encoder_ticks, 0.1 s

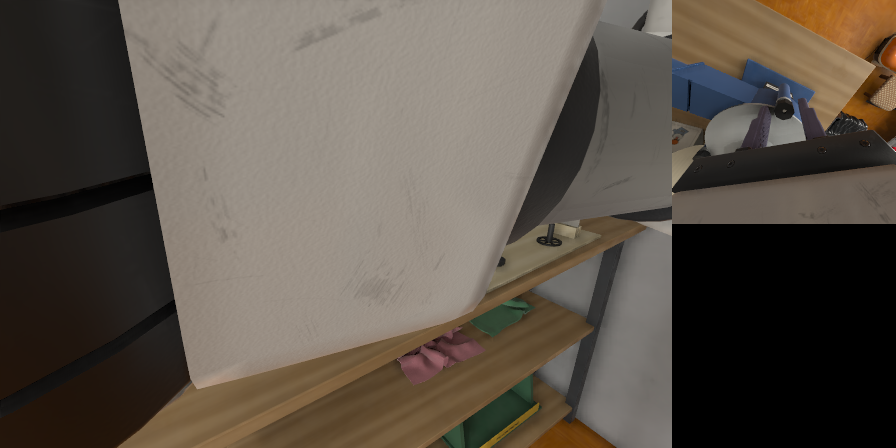R joints -93 96 79 98 -98 -100 138, 612 353 208, 0 0 -100, -58 81 0, 39. Torso joints 642. Base. Camera 186 326 362, 84 -40 -36, -46 -88 -9
991,3140,2950,3165,938,912,3615,39,642,0,0,2048

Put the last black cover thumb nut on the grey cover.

989,3189,2945,3174,887,917,3564,42,642,0,0,2048
